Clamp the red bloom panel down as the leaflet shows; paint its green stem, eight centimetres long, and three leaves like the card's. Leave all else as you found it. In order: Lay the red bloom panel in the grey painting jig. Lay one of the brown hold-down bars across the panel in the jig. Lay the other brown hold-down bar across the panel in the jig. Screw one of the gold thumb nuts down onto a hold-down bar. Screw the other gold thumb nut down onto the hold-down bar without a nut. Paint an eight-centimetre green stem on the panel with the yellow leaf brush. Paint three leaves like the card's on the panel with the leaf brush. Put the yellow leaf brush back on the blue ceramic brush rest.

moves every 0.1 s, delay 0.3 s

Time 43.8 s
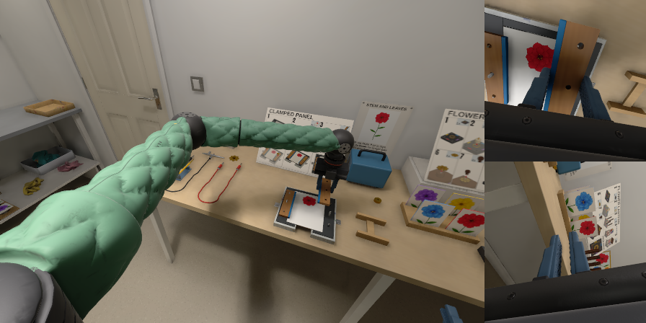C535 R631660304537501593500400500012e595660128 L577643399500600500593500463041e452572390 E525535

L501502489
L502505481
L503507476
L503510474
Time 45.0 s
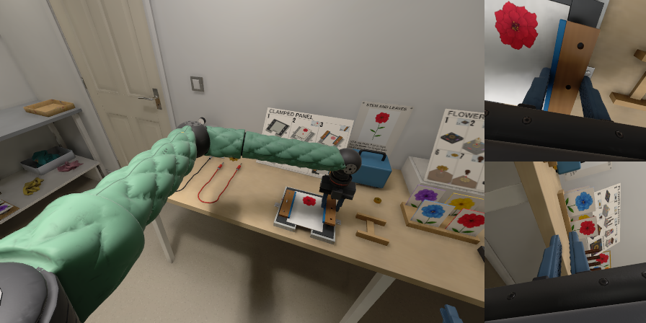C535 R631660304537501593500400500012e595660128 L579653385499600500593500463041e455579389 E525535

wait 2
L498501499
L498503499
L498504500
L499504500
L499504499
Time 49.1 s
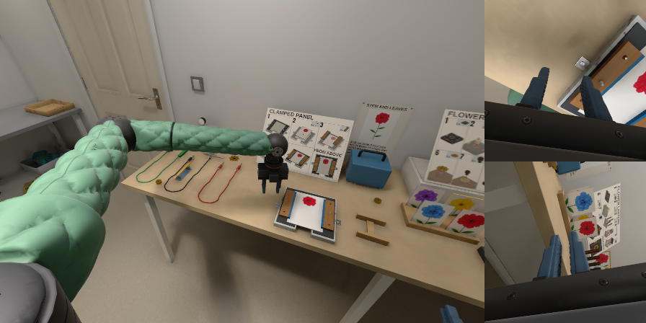C535 R632660304537501593500400500012e596660128 L524648402500600500600500500044e400573384 E525535

L436499519500487501500
L437498519500488501500
L436500518500488500500
L435499519500487500500
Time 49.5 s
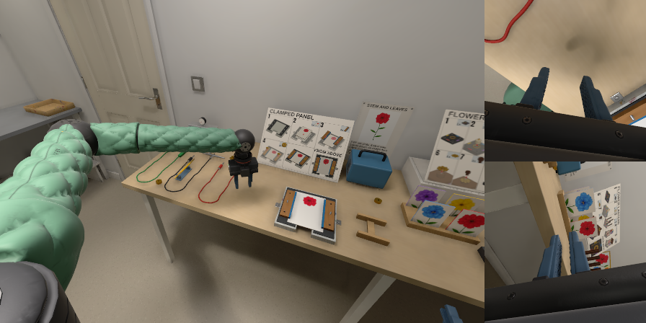C535 R632660304537501593500400501012e596660128 L493648412501600500598499521044e377571374 E525535

L436499519500487500500e467492475
L437499519500488501500
L438498519500488501500
L437499518500488500500
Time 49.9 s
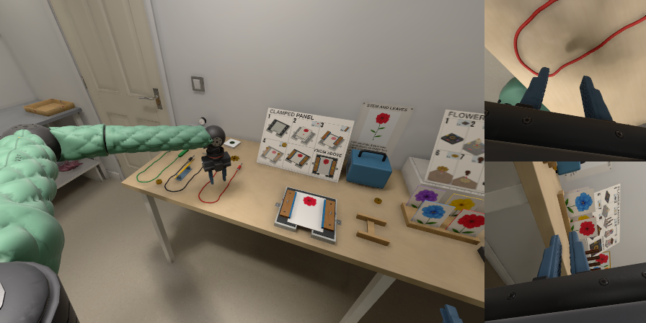C535 R632660304537501593500400501012e597660128 L466648421501600500592499539044e359569362 E525535

L436499519500487500500
L435499519500487501500
L437498518501488501500e482494480
L436498519501487500500e485493483
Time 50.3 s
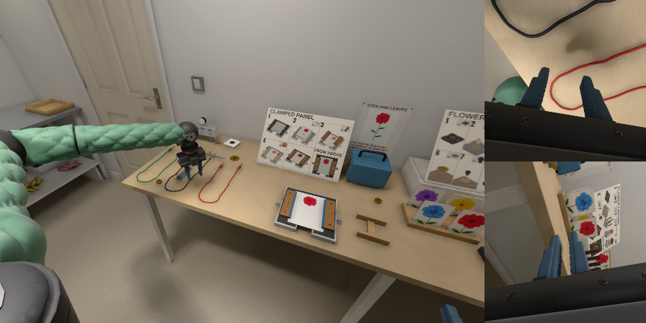C535 R632660304537501593500400501012e597660128 L442648428501600500585500553044e346566351 E525535

L436498519500487500500
L441499517500488501500
L444498516501489501500
L457498513501492500500
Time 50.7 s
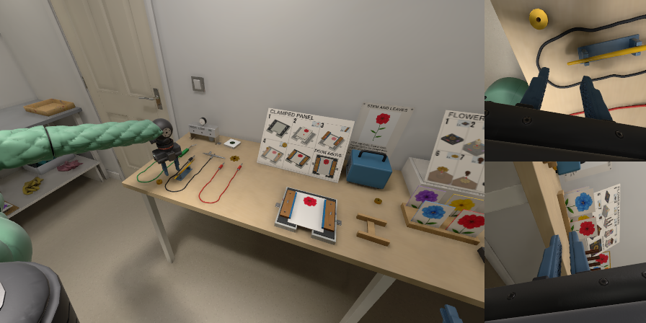C535 R633660305537501593500400501012e597660128 L411649438501600500572500570044e337564341 E525535

L473498507500495500500
L487498503
hold
hold
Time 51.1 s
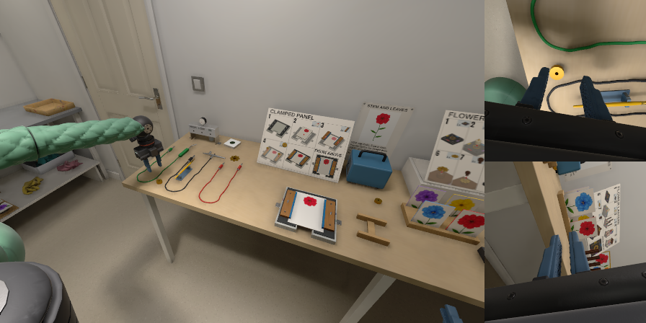C535 R633660305537501593500400501012e597660128 L392649444501600500562500579044e334563336 E525535

hold
hold
hold
hold
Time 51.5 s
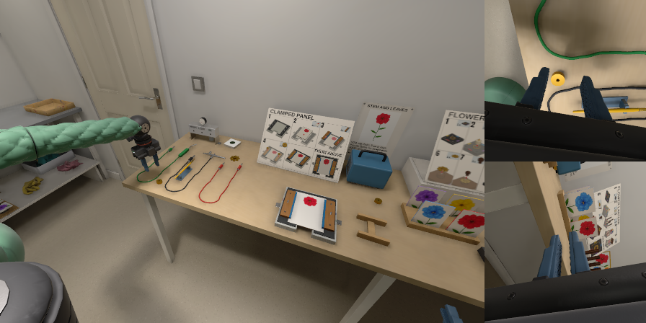C535 R633660305537501593500400501012e597660128 L388649445501600500560500580044e333563335 E525535

L502498498
hold
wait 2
L504502496500496500500
L507507493500492500500
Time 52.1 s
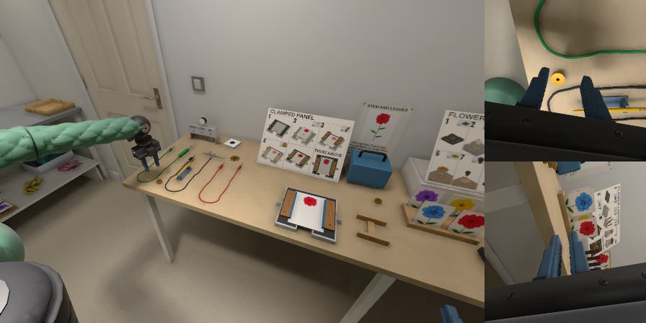C535 R633660305537501593500400501012e597660128 L389649445500600500560500580044e333563335 E525535

L511513488500488500500
L513518485500486500500
L513522486500486500500
L510522489500489500500
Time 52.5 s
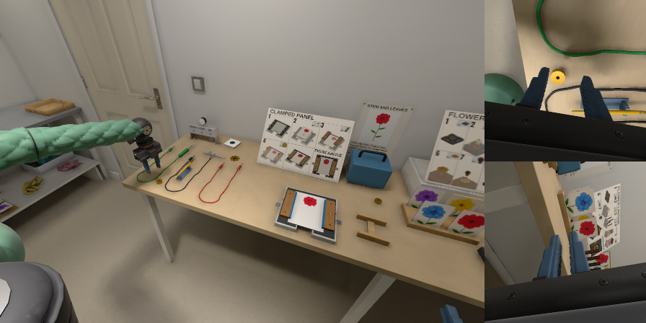C535 R633660305537501593500400501012e597660128 L390651444500600500556500583044e333563335 E525535

L506519493500494500500
L502515496
L500509499
L500505499
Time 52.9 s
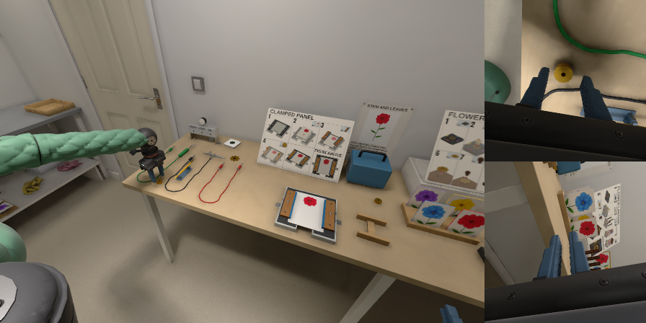C535 R633660305537501593500400501012e597660128 L395661438500600500538500593044e334565336 E525535

L500502499
hold
hold
L501498499501500501471
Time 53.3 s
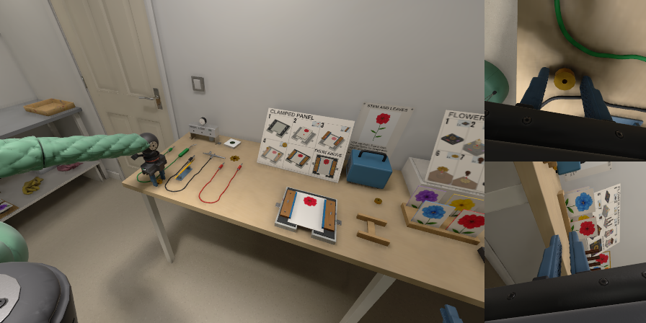C535 R633660305537501593500400501012e597660128 L396666438501600500537500593044e334566337 E525535

hold
L501498498500500500500
hold
hold
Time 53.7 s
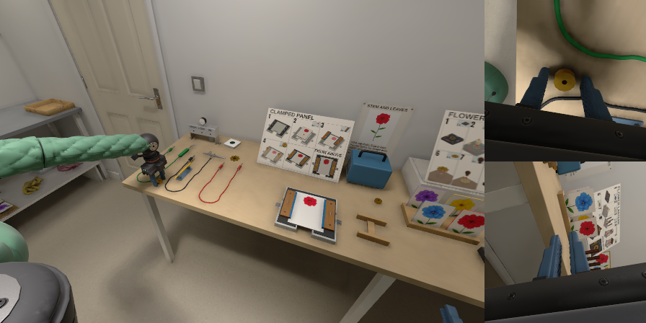C535 R633660305537501593500400501012e597660128 L395666438500600500537500593044e334566337 E525535

L500498499
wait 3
L500492499
L501485499
L503475498500498500500
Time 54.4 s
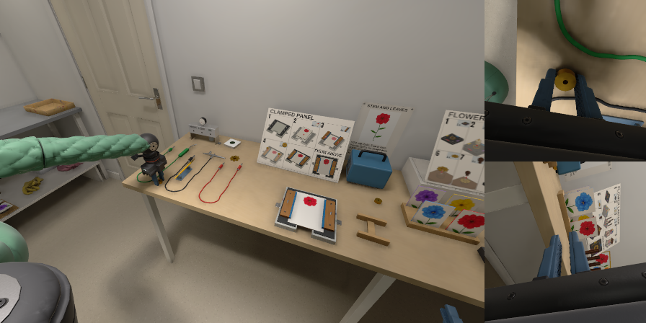C535 R633660305537501593500400501012e597660128 L395666438500600500537500593027e334566337 E525535

L508469496500496500500
L521468493500489500500e501492503
L536470490500482500500e505495507
L551474487500474500500e511499515
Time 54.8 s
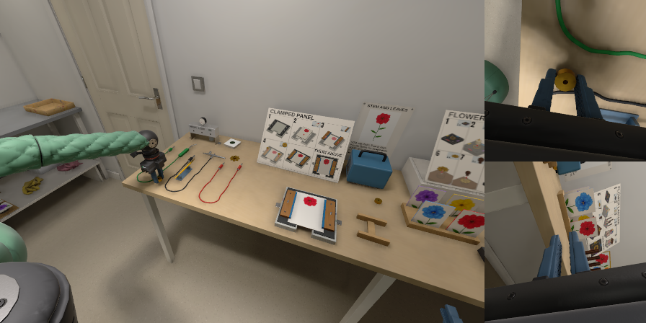C535 R633660304537501593500400501012e597660128 L396661438500600500536500593027e333565335 E525535

L560481483499469500500
L565483482500467500500
L564486482500468500500
L563488482500468500500
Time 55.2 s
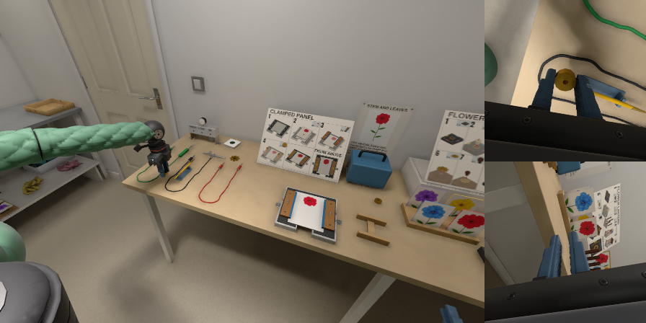C535 R633660305537501593500400500012e597660129 L409649434500600500512500599027e335563337 E525535

L565489481500467499500e527503529
L566490481500467499500e531504531
L565491482500467500500e534506532
L564494482499467500500e536506532
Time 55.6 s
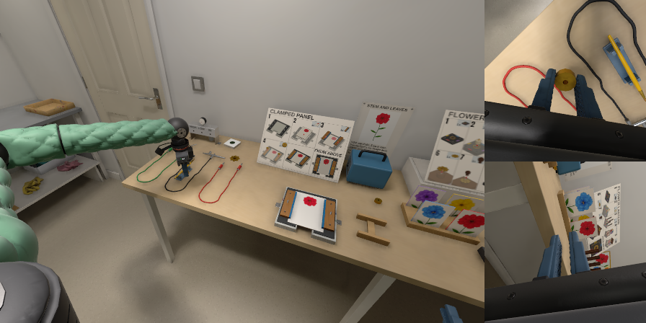C535 R633660305537501593500400501012e597660128 L436644427500600500465499594027e342565347 E525535

L566494481500466499500e539506532
L566494481500467499500e543506532
L565495481500467500500
L565497481500467500500
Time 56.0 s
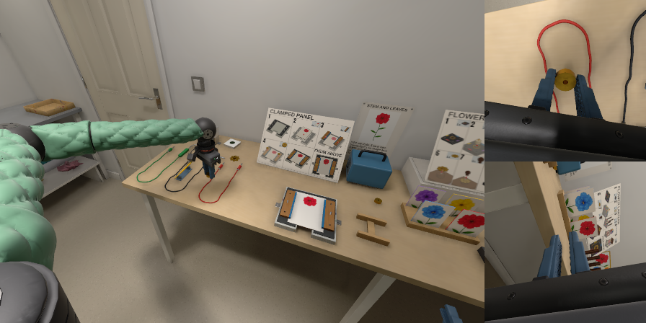C535 R632660305537501593500400501012e597660128 L464641420500600500425500566027e355566359 E525535

L566499481500466500500e551510529
L566500481500466499500e556508528
L566500482500467499500
L565503482500467500500
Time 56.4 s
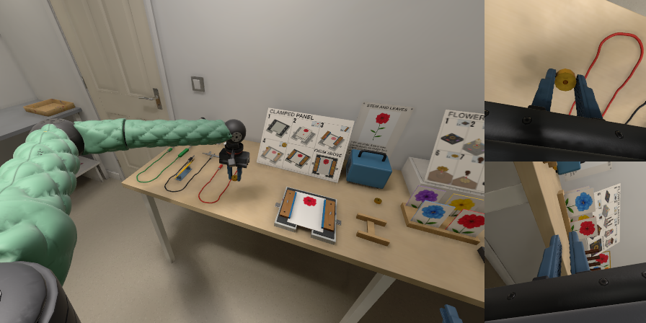C535 R632660304537501593500400501012e596660128 L488640413500600500404500530027e373570372 E525535

L565505481500467500500
L559509483501470500500e555514515
L551513485501474499500e550513511
L533517491501482499500e535512506
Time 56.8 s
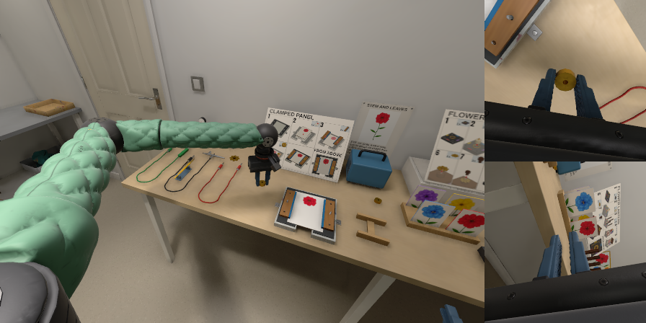C535 R632660304537501593500400501012e596660128 L515640406500600499402500481027e396574382 E525535

L517518494500490499500
L506515498500496499500
L501511499
hold
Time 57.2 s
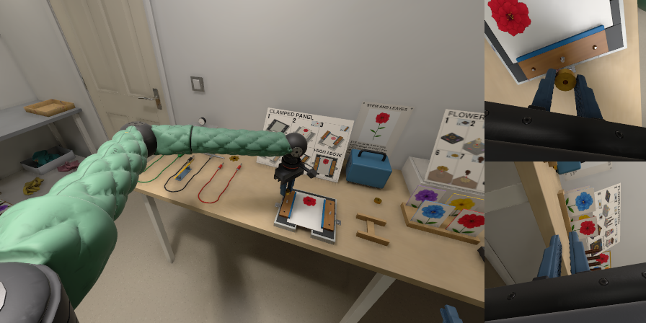C535 R632661304537501593501400500012e595660128 L540647399500600500419500441027e415579387 E525535

L498500499
hold
hold
hold
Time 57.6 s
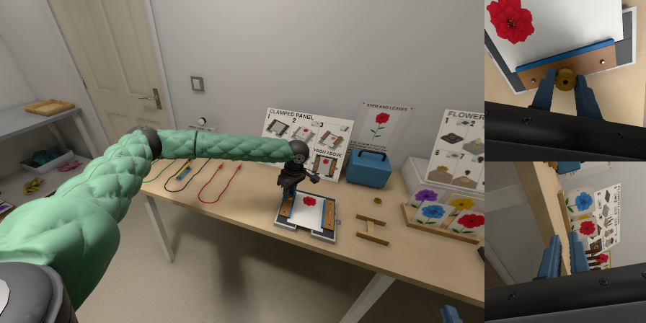C535 R632660304537501593500400500012e595660128 L542652398500600500421500438027e417582387 E525535

hold
L498499500
L497499501
hold
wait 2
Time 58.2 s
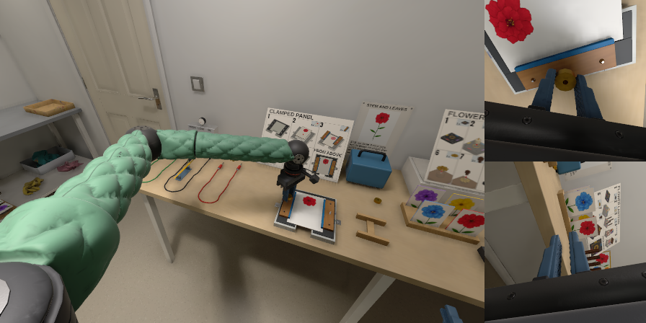C535 R632660304537501593500400500012e595660128 L542652399500600500421500439027e417582387 E525535

L499499499
L499501498
L499503498
L499503499
L499503499
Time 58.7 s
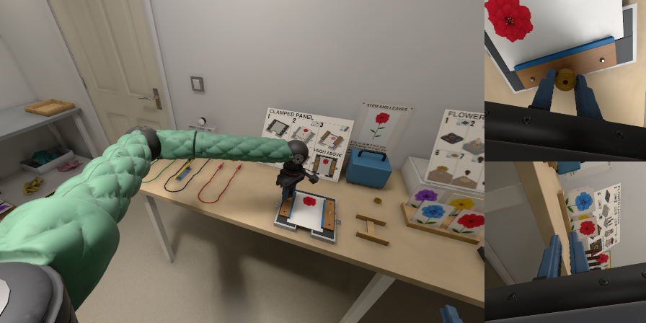C535 R632660304537501593500400500012e595660128 L541652399500600500421500439027e416582387 E525535

L499503499
L499504499
L499504499
L499503499
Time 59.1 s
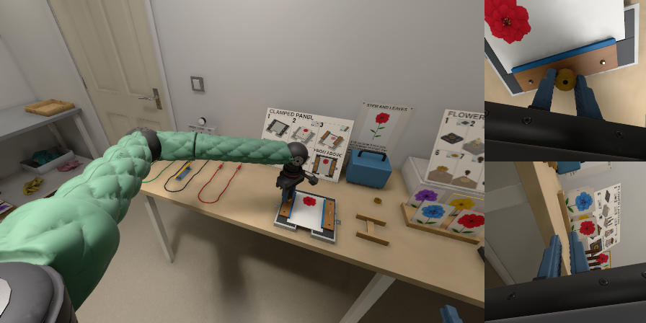C535 R632660304537501593500400500012e595660128 L541654398500600500421500439027e417583386 E525535

L499503500
L499503499
L499498499
hold
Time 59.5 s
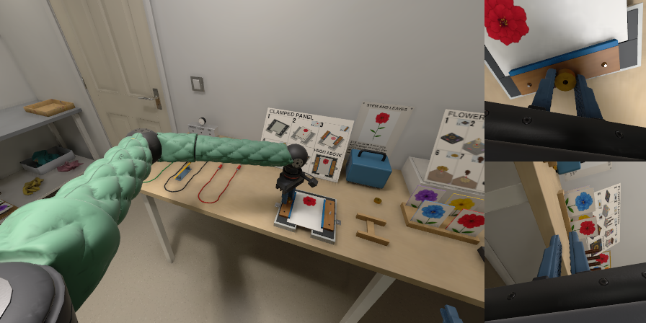C535 R632660304537501593500400500012e595660128 L541656398500600500421500439027e417584386 E525535

hold
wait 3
L499498499500522500500
L499498499500545500500
L499498499500555500500e506491503
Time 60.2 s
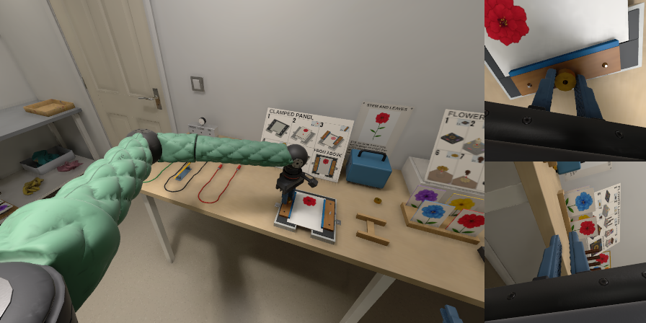C535 R632660304537501593500400500012e595660128 L541657398500600500421500439027e417584386 E525535

L499498499500555500500
L499499499500556500500
L498499499500556500500e505492502
L498499499500555500500
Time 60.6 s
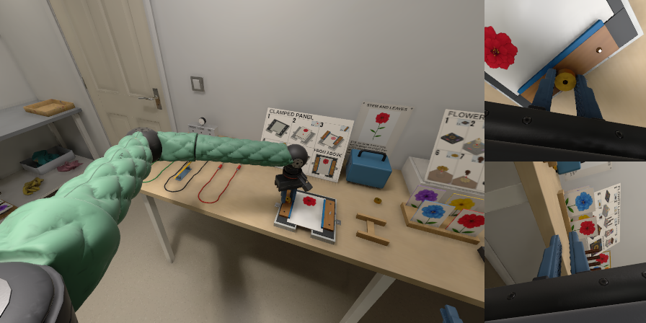C535 R632660304537501593500400500012e595660128 L542656398500600500401500485027e417582387 E525535

L498499499500555500500
L498499499500556500500e505493502
L498499499501556500500
L498499499501555500500
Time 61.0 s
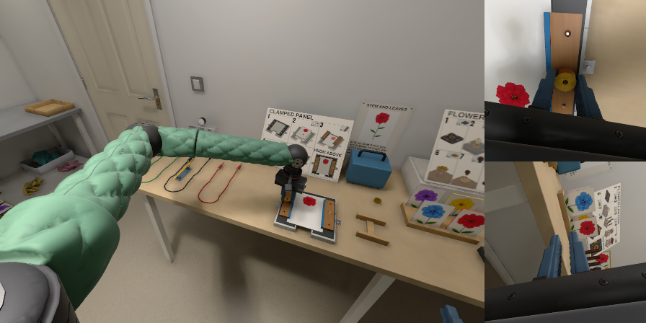C535 R632660304537501593500400500012e595660128 L542657398500600500422500562027e418578387 E525535

L498499499500555500500e503496501
L498499499500555501500
L498499500501556501500e505492502
L498499500500555500500
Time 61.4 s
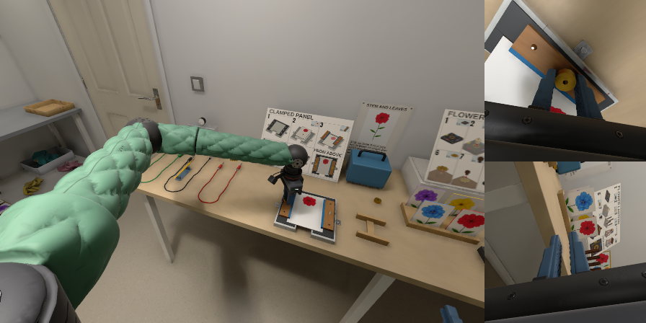C535 R632660304537501593500400500012e595660128 L542657398501600500492500600027e418576388 E525535

L498499500500556500500
L498499500501555500500e503496501
L498499500501555500500
L498499500500554500500e504495501
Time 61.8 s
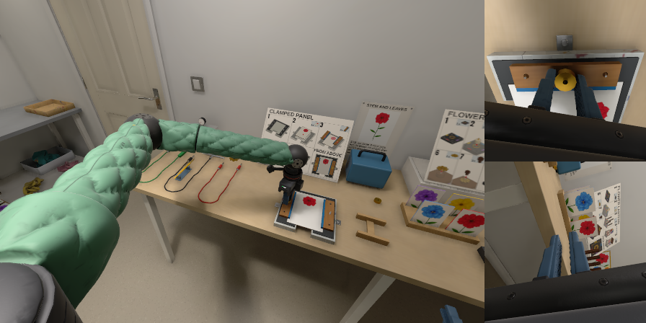C535 R632660304537501593500400500012e595660128 L542657398500600500567500574027e419573389 E525535

L498499500500554500500
L498499500501555500500e504495501
L499499500501556500500
L499499500500555500500e504496501
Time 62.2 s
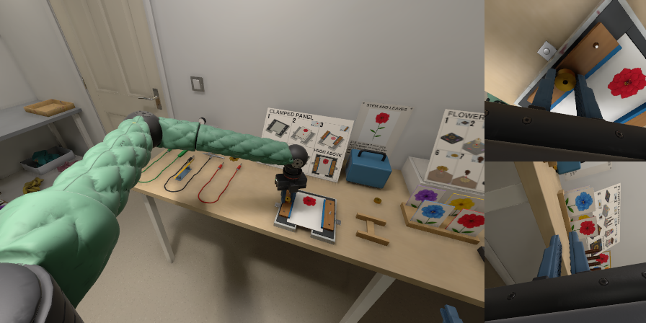C535 R632660304537501593500400500012e595660128 L541657398500600500599500512027e419570389 E525535

L499499500500556500500
L499499500500555500500e504496501
L499499500500537500500
L499499500500516500500
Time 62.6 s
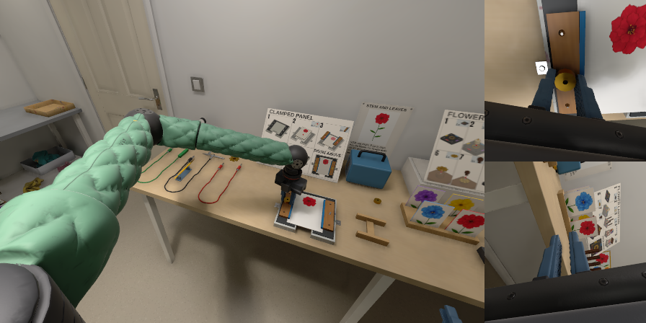C535 R632661304537501593500400500012e595660128 L541657398500600500571500429027e420569389 E525535

hold
hold
L499499500500477500510
L499499500500454500509e501505500
